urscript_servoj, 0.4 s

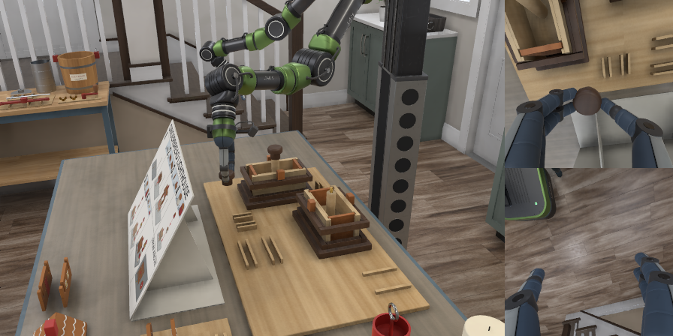R joints 18 38 40 -13 -116 -19, 569 -398 -15, 0 0 -100, 100 0 0, 126, tips 0 -75 146, 12 74 147, -12 74 147. L joints 42 38 64 -27 -74 -133, 540 689 133, 1 -2 -100, 5 100 -2, 31, tips 0 24 144, 12 -25 146, -12 -25 146. Torso joints 813. Base. Camera 480 1823 699, -1 -90 -44, -100 2 -4
servoj([0.3092, 0.6547, 0.6974, -0.2192, -2.0165, -0.3350]) # right
rq_move(0) # right
set_thumb([0.000, -0.075, 0.146]) # right
set_index([0.012, 0.074, 0.147]) # right
set_middle([-0.012, 0.074, 0.147]) # right
servoj([0.7283, 0.6662, 1.1181, -0.4726, -1.2960, -2.3295]) # left
rq_move(191) # left
set_thumb([0.000, 0.024, 0.144]) # left
set_index([0.012, -0.025, 0.146]) # left
set_middle([-0.012, -0.025, 0.146]) # left
set_torso([0.813])
set_base([0.000, 0.000, 0.0000])

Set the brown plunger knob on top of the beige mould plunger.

servoj([0.7279, 0.6777, 1.1714, -0.4641, -1.3569, -2.3608]) # left
rq_move(221) # left
set_thumb([0.000, 0.013, 0.141]) # left
set_index([0.012, -0.015, 0.144]) # left
set_middle([-0.012, -0.015, 0.144]) # left
set_base([0.000, 0.000, -0.0001])
